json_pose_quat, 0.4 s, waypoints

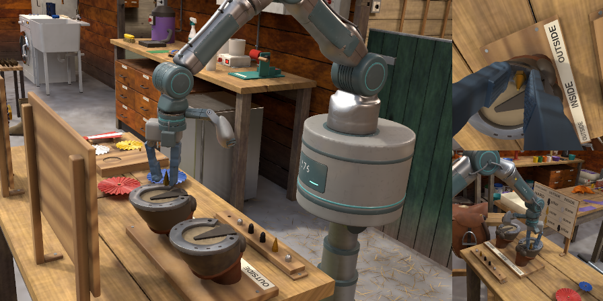R 650 101 137, 0 -1 -100, -87 49 -1, 22. Base. Camera 1004 1180 622, -40 -85 -34, -91 40 5
{"arm": {"position": [0.650, 0.101, 0.137], "rotation": [0.002, 0.503, -0.864, 0.005], "gripper": 0.022}, "base": [0.000, 0.000, 0.000]}

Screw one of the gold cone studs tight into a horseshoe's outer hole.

{"arm": {"position": [0.650, 0.090, 0.137], "rotation": [0.002, 0.848, -0.530, 0.003]}}
